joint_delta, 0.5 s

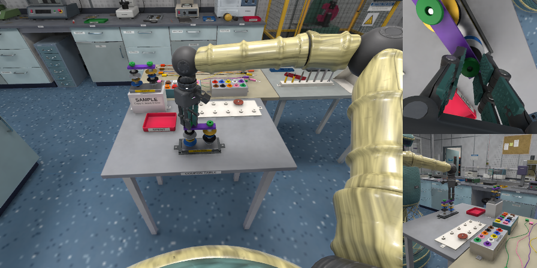R joints 114 43 72 113 -75 -81 -142, 672 -132 149, 1 1 -100, -47 88 1, 23. Torso joints 521. Camera 130 -24 594, 70 -20 -68, -28 -96 0

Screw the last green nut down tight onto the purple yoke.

R514498484500510509699490 T499
